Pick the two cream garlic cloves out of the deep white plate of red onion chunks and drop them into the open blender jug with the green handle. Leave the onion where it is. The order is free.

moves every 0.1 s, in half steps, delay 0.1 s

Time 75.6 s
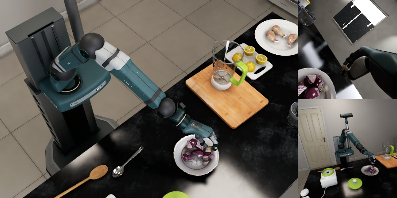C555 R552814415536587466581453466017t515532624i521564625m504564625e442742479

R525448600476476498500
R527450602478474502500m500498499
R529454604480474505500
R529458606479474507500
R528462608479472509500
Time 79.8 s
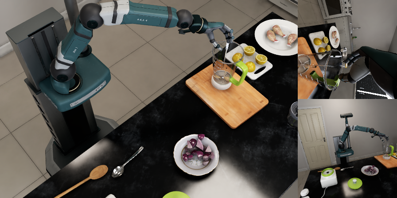C555 R575784518552574458573487567040t515520624i521574625m504575625e439734511

R424462495
R436474496
R456486497500500502500
R472492498
hold
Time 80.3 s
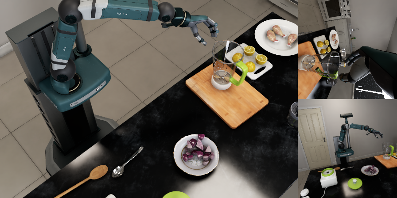C555 R556774517553574458572486568040t515520624i521574625m504575625e422726510

R496500498
hold
hold
R500498500
hold
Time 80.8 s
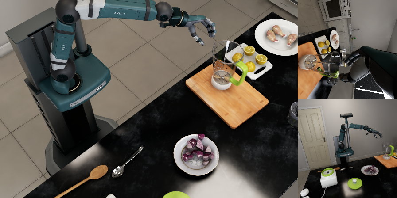C555 R554773517552574458573487568040t515520624i521574625m504575625e420726510

hold
R500500500
hold
hold
hold
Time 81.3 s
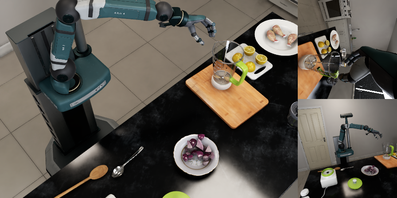C555 R554773517552574458573487568040t515520624i521574625m504575625e420726510

done
